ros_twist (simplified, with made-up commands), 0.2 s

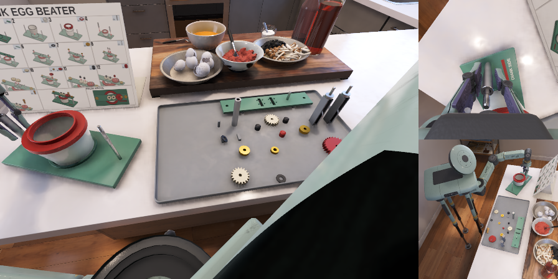R 786 125 78, 0 1 -100, 32 -95 -1, 27. Base. Head -40 50. Camera 215 -49 421, 49 -41 -77, -64 -76 0

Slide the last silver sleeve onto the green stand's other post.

twist: {linear: {x: -0.001, y: 0.000, z: 0.054}, angular: {x: 0.00, y: 0.00, z: 0.00}}
gripper: {position: 0.027}
cmd_vel: {linear: {x: 0.000, y: 0.000}, angular: {z: 0.00}}
head: {pan: 0.00, tilt: 0.00}
